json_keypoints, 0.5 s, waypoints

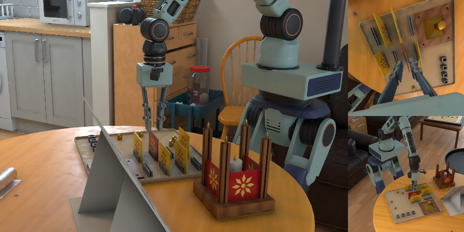R 509 -82 113, 0 0 -100, 93 -38 0, 22. Base. Camera 1332 952 535, -63 -72 -29, -76 65 2
{"arm": {"points": [509.7, -81.7, 233.4, 490.0, -73.8, 113.5, 528.9, -89.5, 113.4]}, "base": [0.0, 0.0, 0.000]}

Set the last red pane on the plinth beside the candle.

{"arm": {"points": [510.5, -81.0, 197.9, 491.1, -73.4, 77.9, 530.0, -89.2, 77.9]}, "base": [-0.1, -0.1, 0.000]}
